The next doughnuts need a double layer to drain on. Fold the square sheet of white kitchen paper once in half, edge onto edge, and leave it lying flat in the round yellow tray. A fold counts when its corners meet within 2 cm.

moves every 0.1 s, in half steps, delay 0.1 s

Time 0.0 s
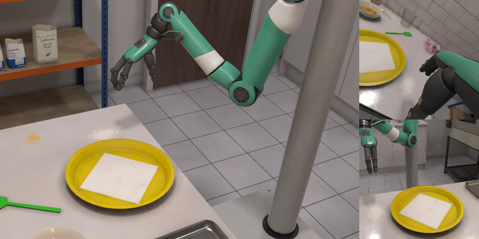C534 R484727642500600500413500451119t521486652i530630654m506630655

hold
R499504483500504500500t500506501i500494501m500494500
R495510458500512500500t500511501i500489501m500488500
R494518429500520500500t500507502i500496501m500496500
R492524408500526500500t500517503i500490502m500494501
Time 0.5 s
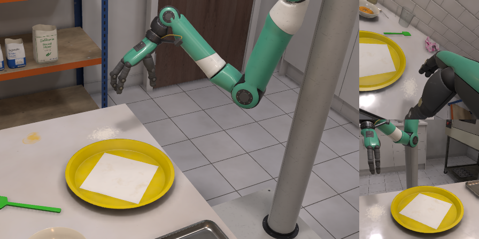C534 R483730633501600500409501459106t521495654i530621655m506621655

R490528399500530503500t500503500i500497500m500497500
R491530397500532503500t500508501i500495501m500496500
R493534398499530501500t501517501i500490501m500493500
R491538400499530501500t500495499i500503499m500500499
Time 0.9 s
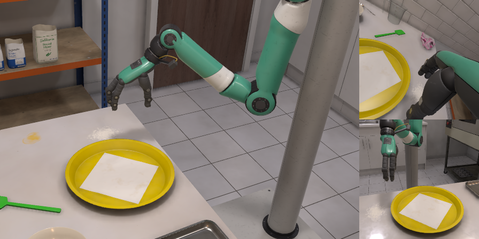C534 R481735613500600501402501479093t521504655i530616656m506618655

R491542400499530501500t500503500i500498500m500497500
R491548400499530501500t500487497i500508498m500503500
R492554406499530501500t500499500i500499500m500498500
R490558410499530501500t500511500i500492500m500495500
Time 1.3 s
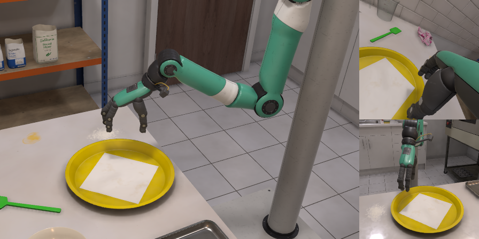C534 R479747589501600501400500505094t522502654i530616655m506617655

R492560420499528501500t500496499i500502499m500502500
R496560431499524501500
R496554448499520501500
R497546462499516501500t500495499
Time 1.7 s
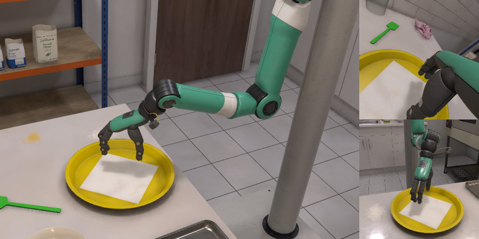C534 R478760574500600501403500524098t521500654i530618655m506618655

R499530477499510501500
hold
R499500499
hold
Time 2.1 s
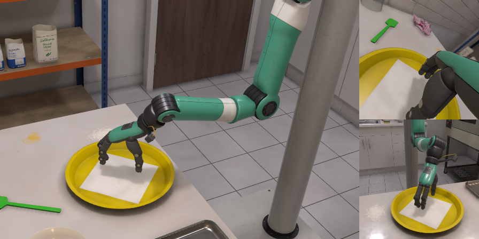C534 R477764571499600500404499528100t521498653i530618654m506618655

hold
R500514500
R501536501
R501544501
R500538500
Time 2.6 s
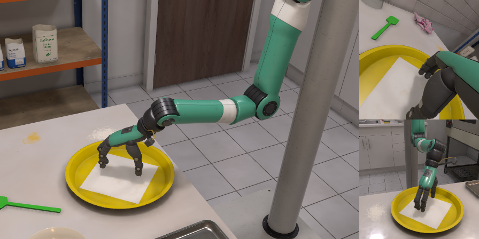C534 R478769571500600500404500528100t521498653i530618654m506618655

R500532500
R500530500
R500520500
R503516500t500502500i500499500m500499500
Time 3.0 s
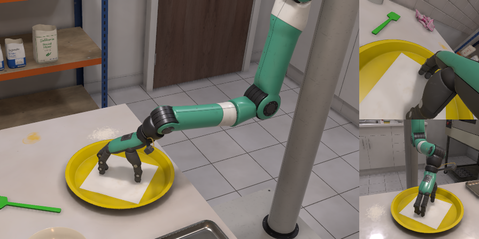C534 R477774571499600500404499528100t521497653i530618654m505617654

R504516501t501508501i500495500m500497500
Rt501515502i500491501m501495501
Rt501520502i500489501m501493501
Rt501519501
Rt501516500i500494500m500494500
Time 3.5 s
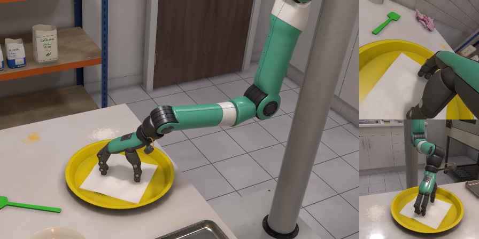C534 R477774571499600500404499528091t521501654i530610655m506615654

Rt501515500i500494500m500495500
Rt501514500i500493500m500494500
Rt501514500i500492500m500493500
Rt501514499i500492499m500494500
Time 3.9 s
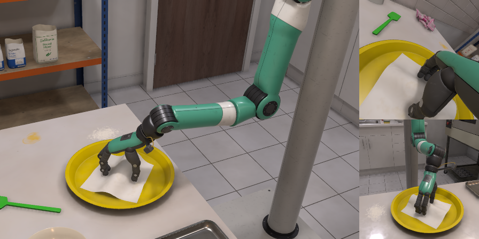C534 R477774571500600499404500528076t521510654i530606655m506608654

Rt502514499i500492499m500494500
Rt502515498i500491499m500494499
Rt501514499i500492500m500493500
Rt501511499m500494500
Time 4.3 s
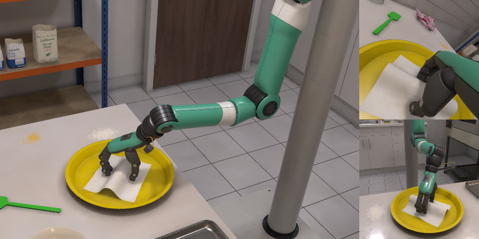C534 R477774571500600499404500528058t521520653i530597654m506599653

Rt501509499i500494499m500495500
Rt501506500i500496500
Rt501506500i500495500m500496500
R503514503t500506500
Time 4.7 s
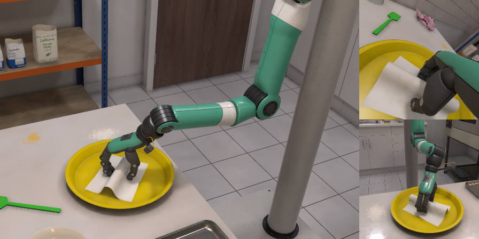C534 R477774571500600499404500528047t522525652i530592654m506594653

R503514503t500507499i500495499m500496500
R503508503t501513498i500492499m500495500
R503502503t501513498
R501496501t501511498i500494499m500496499
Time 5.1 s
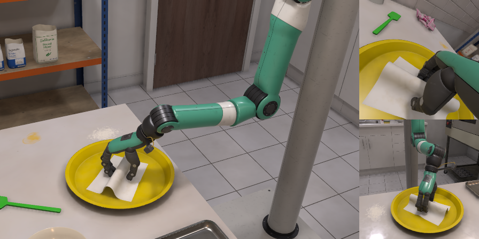C534 R477774571500600499404500528038t522530652i530587653m506589653

R501490501t500508499i500494499m500495499
R500486500
R500484500t500504500i500496500m500496500
R500482500t500504500i500496500m500496501
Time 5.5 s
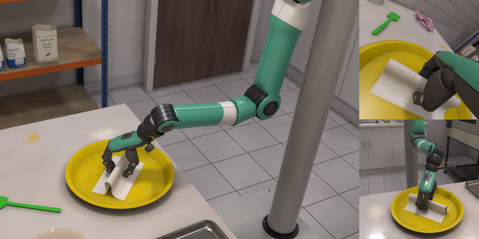C534 R478773571499600500404499528019t523542650i530580652m506583653

R500482500t500504499i500496499
R499482499t500505499i500495499m500496500
R499480499t500504499m500496499
R500480500i500497500
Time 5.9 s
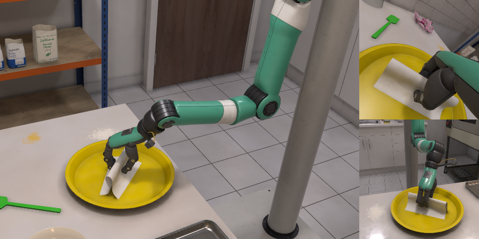C534 R477769571499600500404499528010t523546650i530575652m506579653

R500478500t500503500i500497500m500497500
R500478500
R499478501501502501500t500503500i500497500m500498500
R496474502503502508500t500503500i500497500m500497500
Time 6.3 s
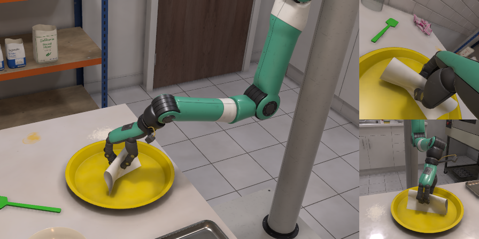C534 R478764571499600500404499528003t523550650i530572652m506575653

R494474500505500515500t500503500i500497500
R497486500t500503499i500497499m500497499
Ri500497500m500498500
Rt499499500i500499500
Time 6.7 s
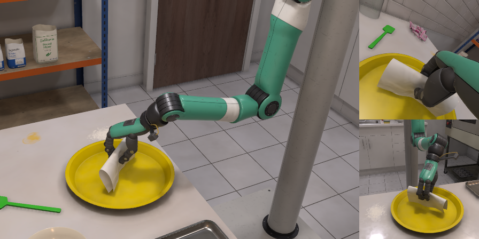C534 R476760571492600503405492528000t523551650i530570652m506572653

Rt499497502i500501501m500501501
Rt499495502i500502501
hold
hold
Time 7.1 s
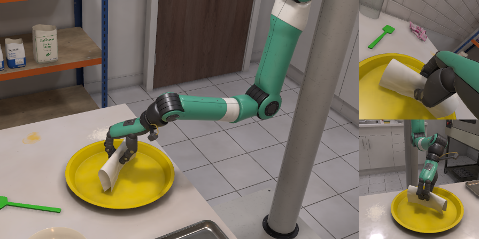C534 R476760571492600503405492529003t522548652i530571653m506572653

Rt500498501
Ri500501501m500500501
Rt500498501
hold
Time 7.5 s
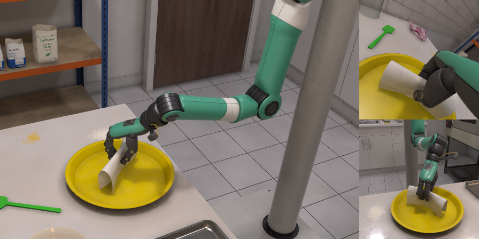C534 R476760572492600503405492529007t521545653i530572654m506573654

Rm500499500
Rt500501500
hold
hold
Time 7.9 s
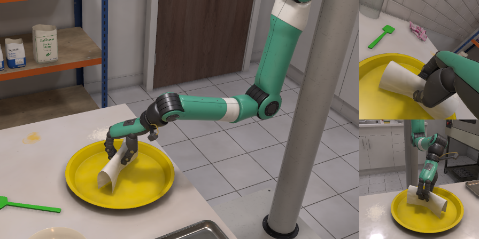C534 R476760572492600503405492529007t521544653i530573655m506572654

hold
R492500503503500514500i500499500
R482502505508500527500
R479508505510500531500
R479514505508500529500m500499500
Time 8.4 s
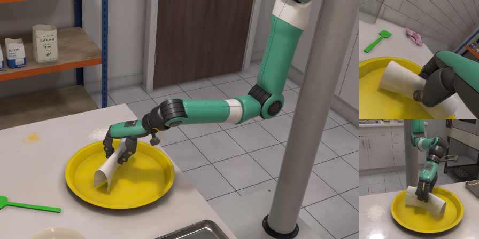C534 R473760572480598506406479528007t521545653i530572655m506572654

R485520505505500521500
R493522502502498510500
R513520495502500504500
R529518489
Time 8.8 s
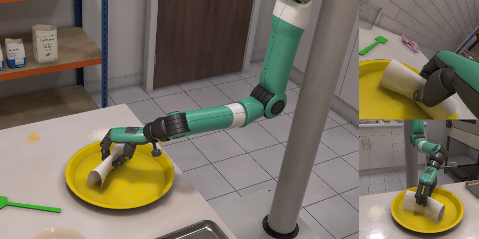C534 R471764573467594510410466527006t521545653i530572655m506571654

R532516489500500500500t500499500i500501500m500502500
R525516493t500498500i500502500
R518514495497500494500t500492500i500508500m500508500
R514512494497500489500t500497500i500502500m500503500
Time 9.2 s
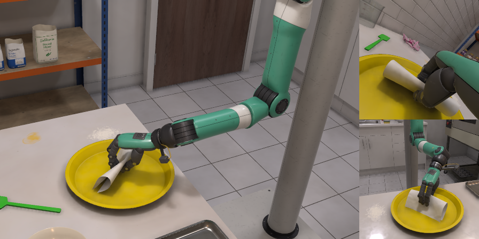C534 R476768571467594510410466527009t521543653i530573655m506573654

R511510497495500485500t500494500i500506500m500506500
R508508497495500482500t500498500i500502500m500502500
R507506498493500480500t500492500i500508500m500507500
R504504498493500478500t500498500i500502500m500502500
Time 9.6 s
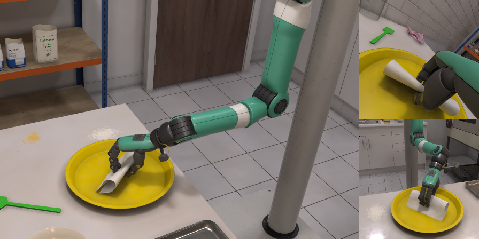C534 R479770570479598506407478528021t521537653i530579655m506579654

R503504500493500475500t500494500i500506500m500506500
R501502499493500475500t500498500i500502500m500502500
R501498499492500476500t500493500i500507500m500507500
R501494499493500478500t500498500i500501500m500502500
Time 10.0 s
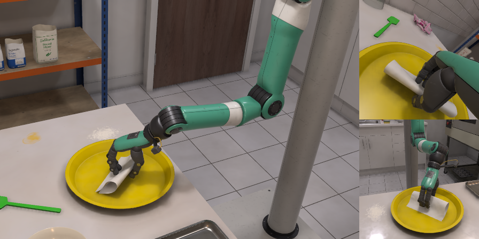C534 R481771570497600501404497529032t521532653i530585655m506584654

R500490500493500478500t500493500i500506500m500506500
R501490501493500478500t501498500i500502500m500502500
R500488500493500480500t501493500i500507500m500507500
R500488500495500482500t500491500i500508500m500509500
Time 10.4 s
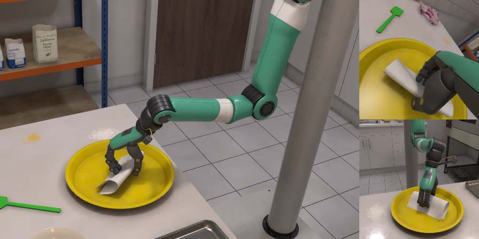C534 R482769570513599496405514528043t521526653i530590655m506590654

Rt500492500
R500496500m500504500
R500498500
R500498500500500500500
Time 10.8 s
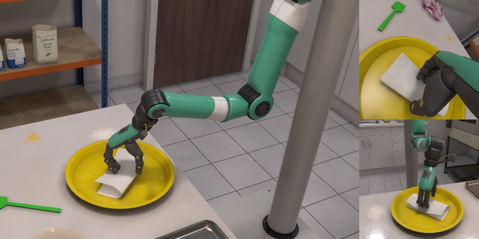C534 R482768569520598494406521528059t521518653i530598655m506598654

R500500500
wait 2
R497498500498500493500t500503500i500499500m500499500
R493498502497500489500
R493498502497500492500t500507500i500496500m500498500
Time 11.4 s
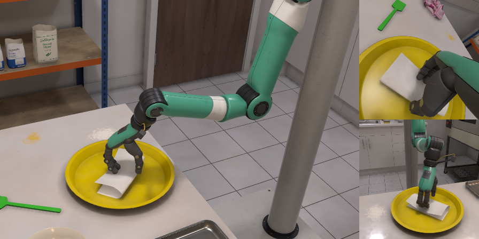C534 R482767569523597493407524528058t521519653i530597655m506598654

R499500501498500496500t500505500i500495500m500495500
R499500501500500497500t500504500i500494500m500495500
R496502502t500503500i500494500m500495500
Rt500503500i500494500m500495500
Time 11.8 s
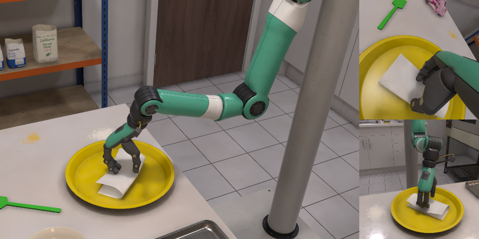C534 R481767570526596492408527528047t522525653i530591655m506593654

R500504500500500503500t500503500m500495500
R504510498503500514500t500503500m500496500
R507516498508500527500i500497500m500499500
R510520498510500534500t500506499i500494499m500498500
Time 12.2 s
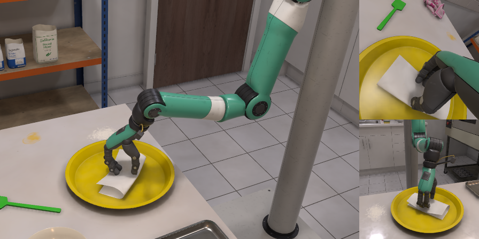C534 R481769570519598494406520528038t522528653i530586655m506587654

R510522498511500535500t499500500i500499500m500499500
R508520497510500534500t500504499i500497499m500498499
R507518495507500528500t500505499i500497499m500498499
R506512497504500517500t500503500i500499500m500499500
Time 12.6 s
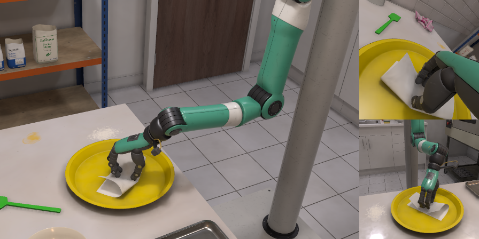C534 R482774569495600502404494529032t521532653i530582654m506586654

R506504500t500498501i500504501m500502501
R504488501t501494501i500507501m500503501
R506466500t501493501i500506500m500503500
R508448497498500493500
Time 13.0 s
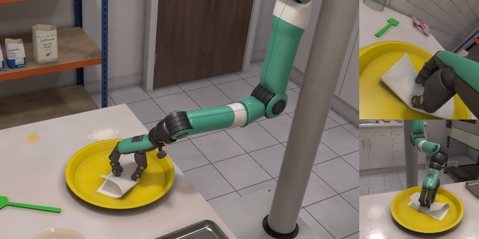C534 R483772569490599503405489529036t521530653i530586655m506587654

R512444490495500485500t500498500m500501500
R519452471495500482500
R526468451495500482500
R532496432496500483500
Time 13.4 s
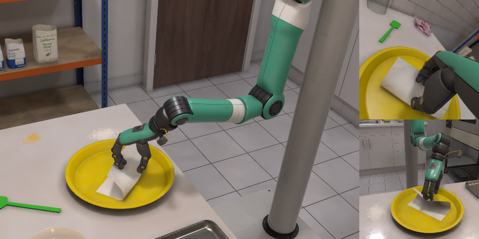C534 R487761565499600500404499529041t522527653i530588654m506589654

R532518426498500487500
R522518452
hold
R500500500
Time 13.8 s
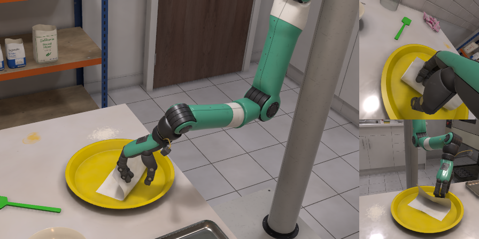C534 R493763553506600499404506529041t522527653i530588654m506589654

hold
hold
hold
hold
R504516490500508500500
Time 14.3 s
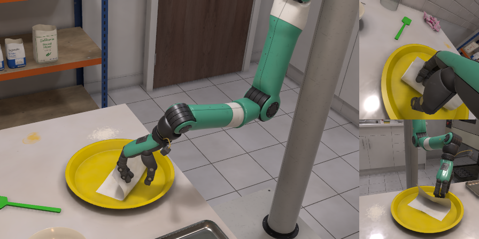C534 R492763553507600498404507529041t522527653i530588654m506589654

R505530480500516500500
R501536482
R494534489
R493528496
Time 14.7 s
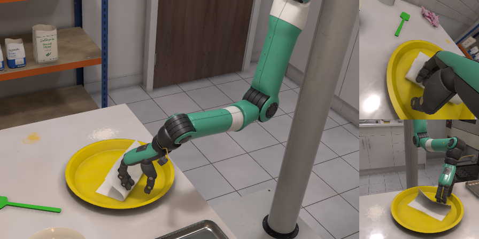C534 R493770550507600498407507536041t522527653i530588654m506589654

R492522500
R496518502
R497512500
R500508500
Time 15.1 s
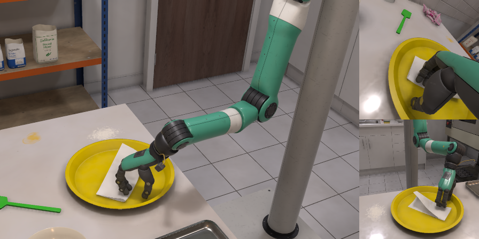C534 R491774549506600498407507536040t522527653i530588654m506588654

Ri500501501
R503506500499500499500i500502501
hold
Ri500503501
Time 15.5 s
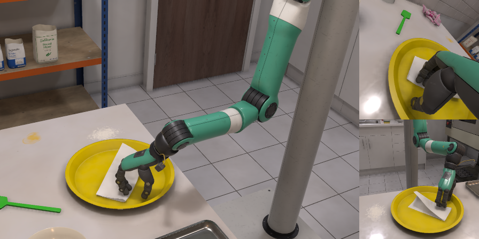C534 R491774549505600497407506536040t522527653i530587654m506588654

hold
hold
Ri500504501
hold
R503496503m500501501
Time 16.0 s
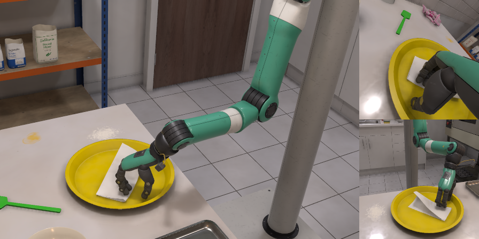C534 R491774549505600497407506536040t522527653i529587655m506588654

R504478504
R511462521501492499500
R522456547501482499500i500499499m500499499
R532466572500482500500i500498499
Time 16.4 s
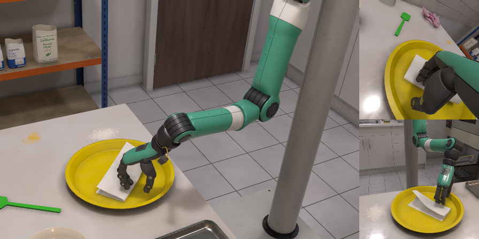C534 R493768553506600498405507532042t522527653i529591655m506589655

R532480584
R528498582
R523514575
R514526556501500499500
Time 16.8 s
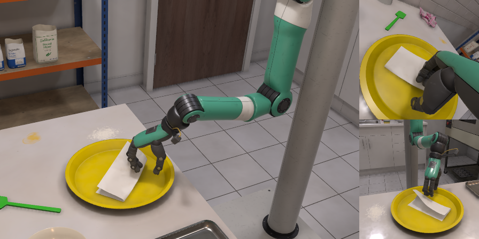C534 R499765570506600498404507526041t522527653i529589654m506588654

R503534532
R498534514
R495526506
R494518503
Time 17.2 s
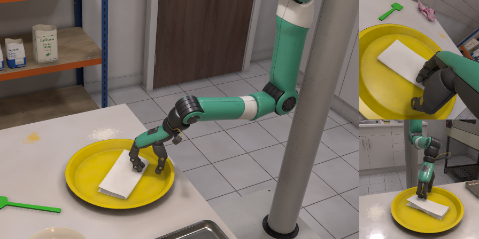C534 R500772577507600498404507526041t522527653i529589654m506588654

R496514502
R499510501
hold
Ri501502501
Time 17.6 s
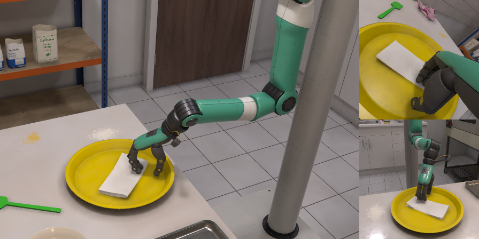C534 R499774577506600498404506526040t522527653i529587654m506588654

Rm500501501
hold
R503506500i500503501
R503494500
R504476501i500504501
R506462505i500501500
R508458510i500499499
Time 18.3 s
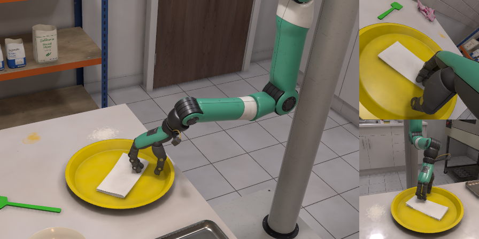C534 R500772577506600498404507526041t522527653i530590655m506589655

R505472510
R502490504i500499500
hold
hold
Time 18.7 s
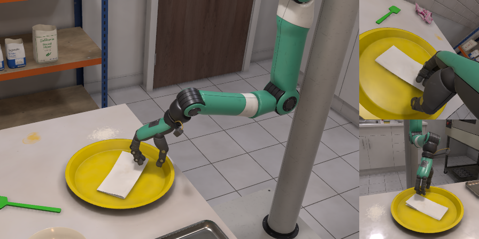C534 R501766579507600498404507526041t522527653i530589654m506589655

hold
hold
R508508518499504499500
R514520535498510496500
R511530529
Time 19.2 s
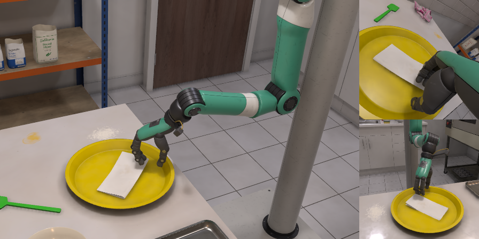C534 R502768582508600497405509529041t522527653i530588655m506589655

R502534515
R500530506
R499522501
R500512500
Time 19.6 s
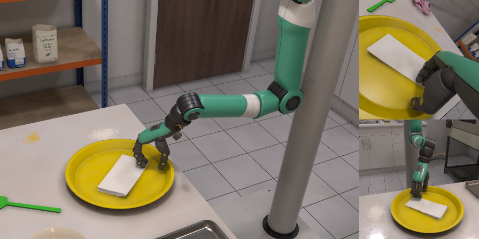C534 R502773584508600497405509530040t522527653i530588655m506588655

R503506500
R504490498i500502500m500501500
R503470497i500502500
R502450491
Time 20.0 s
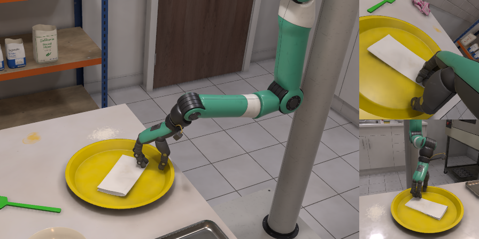C534 R503772584508600497405509530041t522527653i530588655m506588655

R504444490
R502464491
R500488497
hold
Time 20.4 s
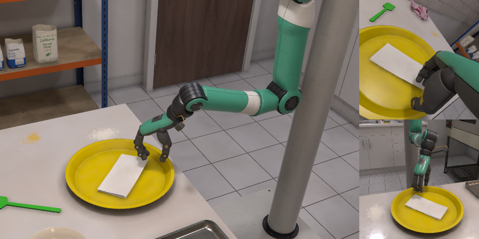C534 R503763583508600497405509530041t522527653i530589654m506589655

hold
R503474500502500504500t500497500i500503500m500503500
R506444500502500507500t500491500i500509500m500509500
R513422504503500508500t500486500i500513500m500514500
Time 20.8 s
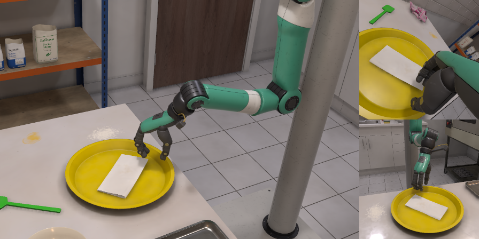C534 R504757583505600498405506530048t521524653i530593655m506592655

R522410506505500510500t500483500i500516500m500517500
R533408511503500511500t500483500i500517500m500517500
R542414514503500511500t500482500i500517500m500517500
R543430515505500510500t500486501i500517500m500517500
